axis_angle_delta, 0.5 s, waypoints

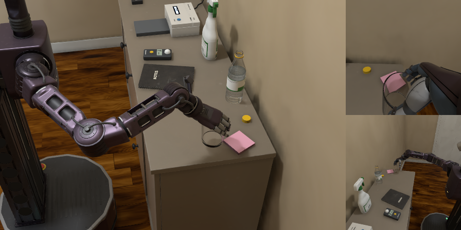R 617 -330 108, 23 38 -90, 85 -53 -1, 73, tips 10 -2 104, 20 83 104, 2 83 105, -12 78 103, -24 95 81. Camera 312 -1271 1033, 13 73 -67, 98 -18 0

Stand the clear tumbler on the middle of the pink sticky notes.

position: 8.6 -0.3 0.2; rotation: -0.04 0.00 -1.00 7.2; gripper: 5.8; thumb: 0.0 1.9 0.1; index: 0.0 -0.7 0.1; middle: 0.0 -0.8 0.0; ring: 0.0 -0.7 0.0; little: 0.1 0.0 -0.1
